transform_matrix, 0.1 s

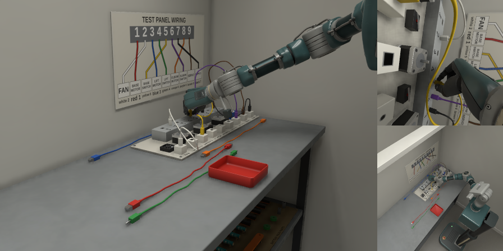R 714 -278 63, 55 -55 -64, 72 70 1, 0, tips 13 35 124, 16 56 125, 7 45 62, -10 44 56, -22 41 51. Base. Camera 13 854 399, 51 -81 -28, -85 -53 1
matrix: -0.436 0.716 0.545 0.714 0.462 0.698 -0.547 -0.278 -0.772 0.014 -0.635 0.063; gripper: 0.000; thumb: 0.013 0.035 0.124; index: 0.016 0.056 0.125; middle: 0.007 0.045 0.062; ring: -0.010 0.044 0.056; little: -0.022 0.041 0.051
base: 0.000 0.000 0.000

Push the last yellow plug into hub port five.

matrix: -0.441 0.717 0.540 0.713 0.463 0.697 -0.548 -0.280 -0.769 0.008 -0.639 0.056; thumb: 0.025 0.057 0.115; index: 0.020 0.036 0.117; middle: 0.007 0.045 0.063; ring: -0.010 0.043 0.056
